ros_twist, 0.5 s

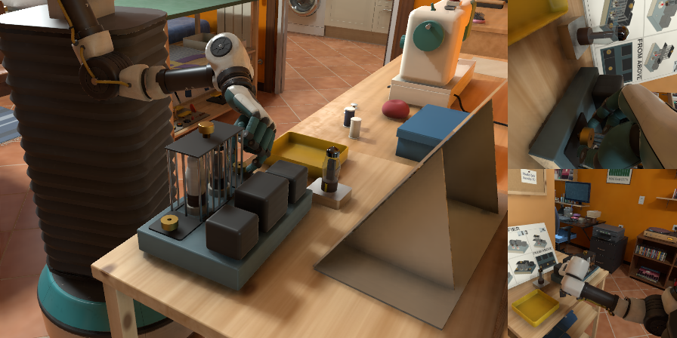R 504 -388 848, -18 -64 -74, 96 -27 0, 13, tips 15 27 124, 15 67 125, 6 43 74, -10 40 66, -22 39 59. Base. Camera 703 -1124 1239, -21 86 -47, 97 24 2

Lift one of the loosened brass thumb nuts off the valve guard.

twist: {linear: {x: 0.000, y: -0.001, z: 0.000}, angular: {x: 0.00, y: 0.00, z: 0.00}}
gripper: {position: 0.000}
thumb: {thumb_x: 0.000, thumb_y: 0.006, thumb_z: 0.000}
index: {index_x: 0.000, index_y: -0.006, index_z: -0.001}
middle: {middle_x: 0.000, middle_y: 0.000, middle_z: 0.000}
ring: {ring_x: 0.000, ring_y: 0.000, ring_z: 0.000}
little: {little_x: 0.000, little_y: 0.000, little_z: 0.000}
cmd_vel: {linear: {x: 0.000, y: 0.000}, angular: {z: 0.000}}
